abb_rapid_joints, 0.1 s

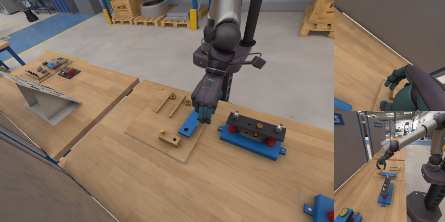R joints -40 24 -19 93 -17 30 40, 584 210 158, 2 0 -100, 100 -3 2, 31, tips 15 24 125, 24 70 125, 7 70 125, -10 40 66, -22 39 60. Torso joints 650. Base. Camera 905 339 575, -48 -48 -73, -56 81 -17
MoveAbsJ [-40.2,23.9,-18.7,93.5,-17.4,30.2,39.5], vmax, fine, tool0;
g_MoveTo 30.8;
Set_thumb [15.0,23.9,124.7];
Set_index [23.6,69.8,125.5];
Set_middle [6.6,69.5,124.9];
Set_ring [-9.9,40.2,66.1];
Set_little [-21.7,38.6,59.6];
Set_torso [650.1];
Set_base [0.0,0.0,0.0];

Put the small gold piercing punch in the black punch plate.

MoveAbsJ [-30.4,25.5,-16.0,92.6,-13.1,28.0,30.8], vmax, fine, tool0;
g_MoveTo 30.7;
Set_thumb [14.8,24.0,124.8];
Set_index [23.6,70.1,125.5];
Set_ring [-9.9,40.3,66.2];
Set_little [-21.3,39.0,59.3];
Set_base [-0.1,-0.1,0.0];
